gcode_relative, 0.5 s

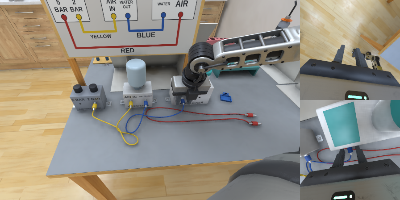R 387 -320 899, 20 -8 -98, -40 -92 0, 33. L 429 400 1021, 10 0 -99, 0 -100 0, 33. Base. Head -27 46. Camera 111 -37 1292, 62 -32 -72, -46 -89 0

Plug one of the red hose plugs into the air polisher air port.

T1 G91 G1 X-30.5 Y-23.6 Z30.9 A0.0 B0.0 C-9.5 S33.4
